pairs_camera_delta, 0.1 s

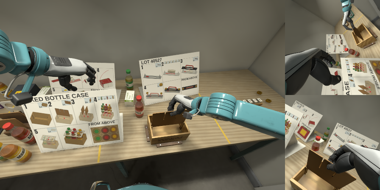R 136 80 541, -32 65 70, -17 -76 63, 0, tips 15 40 125, 24 54 125, 7 53 125. L -211 -37 409, -16 41 90, -79 49 -36, 40, tips 15 -19 124, 24 -75 125, 6 -74 125. Base. Head 0 48. Camera 649, 0 -67 -74

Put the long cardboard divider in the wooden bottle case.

R: position x=-1 y=+17 z=+18 thumb thumb_x=+0 thumb_y=+11 thumb_z=-4 index index_x=-1 index_y=-4 index_z=-1 middle middle_x=-1 middle_y=-6 middle_z=-3 | L: grip=-1 thumb thumb_x=+0 thumb_y=+0 thumb_z=+0 index index_x=+0 index_y=+0 index_z=+0 | base forward=+0 left=+0 turn_left=+0.0 | head pan=-0.1 tilt=+0.0
